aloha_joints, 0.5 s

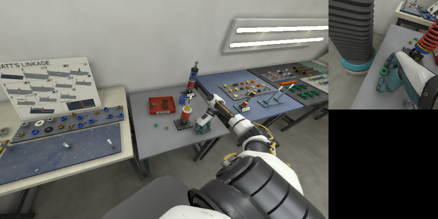R joints 7 60 73 99 -104 -78, 272 -492 -3, -41 12 -91, 28 96 0, 24, tips 17 20 106, 16 74 107, 6 43 74, -10 41 66, -22 39 60. Torso joints 278. Base. Head -32 43. Camera 104 -50 636, 56 -39 -74, -53 -85 4
[0.126, 1.039, 1.266, 1.722, -1.810, -1.359, 0.25, 0.017, 0.020, 0.106, 0.016, 0.074, 0.107, 0.006, 0.043, 0.074, -0.010, 0.041, 0.066, -0.022, 0.039, 0.060, 0.278, 0.000, 0.000, 0.000, -0.560, 0.749]

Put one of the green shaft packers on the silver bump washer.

[0.133, 1.033, 1.262, 1.713, -1.820, -1.365, 0.20, 0.016, 0.019, 0.106, 0.017, 0.064, 0.107, 0.006, 0.043, 0.074, -0.010, 0.041, 0.065, -0.021, 0.039, 0.059, 0.278, 0.000, 0.000, 0.000, -0.558, 0.749]
